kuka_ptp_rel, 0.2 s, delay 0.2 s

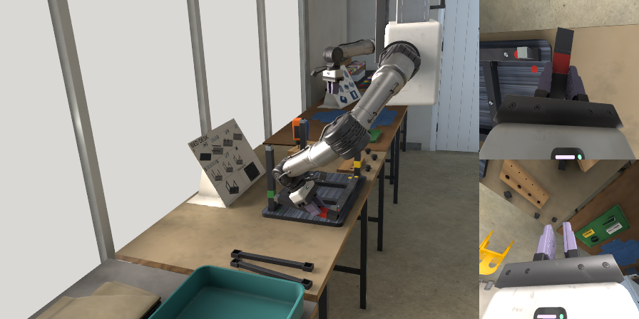R joints 58 89 -63 134 86 -87 -1, 330 -400 346, 0 0 -100, 72 -70 0, 16. L joints 40 61 -80 98 86 -87 15, 292 370 79, -60 -6 -80, 26 93 -26, 24. Torso joints 469. Base. Camera 63 1776 754, 32 -89 -32, -95 -31 -8

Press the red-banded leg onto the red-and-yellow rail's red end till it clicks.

L: PTP_REL {A1 -2.49, A2 4.58, A3 2.27, A4 4.47, A5 3.35, A6 7.14, A7 -15.12}
L: GRIP(0.4)
